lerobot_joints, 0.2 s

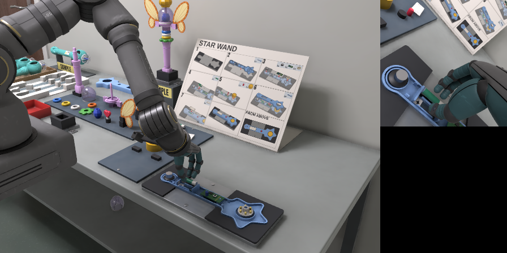R joints 7 60 -50 118 -64 -62 48, 363 -265 41, 0 0 -100, 100 -3 0, 16, tips 13 25 104, 21 54 106, 6 54 105. Torso joints 574. Base. Camera -223 -732 527, 71 56 -43, 62 -79 0
{"j1.pos": 7.2, "j2.pos": 60.0, "j3.pos": -49.7, "j4.pos": 118.3, "j5.pos": -63.7, "j6.pos": -62.1, "j7.pos": 47.9, "grip.pos": 20, "thumb_x.pos": 12.6, "thumb_y.pos": 24.8, "thumb_z.pos": 104.2, "index_x.pos": 20.6, "index_y.pos": 53.9, "index_z.pos": 105.6, "middle_x.pos": 5.7, "middle_y.pos": 53.7, "middle_z.pos": 105.0, "t1.pos": 573.7, "forward.pos": 0.0, "left.pos": 0.0, "turn_left.pos": 0.0}

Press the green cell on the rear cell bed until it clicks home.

{"j1.pos": 7.8, "j2.pos": 60.2, "j3.pos": -49.7, "j4.pos": 119.2, "j5.pos": -63.5, "j6.pos": -62.9, "j7.pos": 46.5, "grip.pos": 20, "thumb_x.pos": 12.7, "thumb_y.pos": 24.9, "thumb_z.pos": 104.2, "index_x.pos": 20.6, "index_y.pos": 53.8, "index_z.pos": 105.7, "middle_x.pos": 5.7, "middle_y.pos": 53.7, "middle_z.pos": 104.9, "t1.pos": 573.7, "forward.pos": 0.0, "left.pos": 0.1, "turn_left.pos": 0.0}
